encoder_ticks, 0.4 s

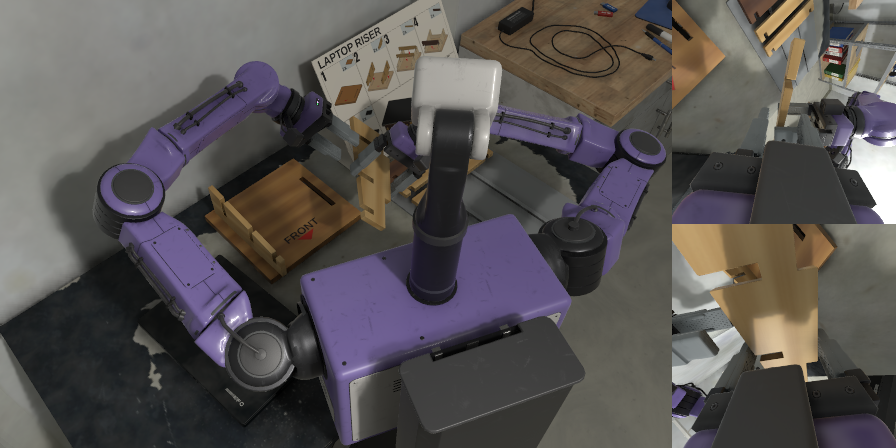R joints 75 60 114 127 -57 -72 100, 420 -56 220, 10 69 -72, -25 -68 -69, 86. L joints 120 30 65 89 1 -73 37, 481 -17 271, -25 -68 -69, -24 -65 72, 42. Torso joints 650. Base. Camera -364 242 1113, 61 -17 -77, -31 -95 -4
2904,2729,3343,3490,1403,1232,3191,86,3417,2392,2784,3065,2057,1216,2471,42,650,0,0,2048

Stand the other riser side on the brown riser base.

2904,2729,3344,3490,1403,1232,3191,76,3388,2355,2778,3079,2033,1288,2449,42,650,0,0,2048
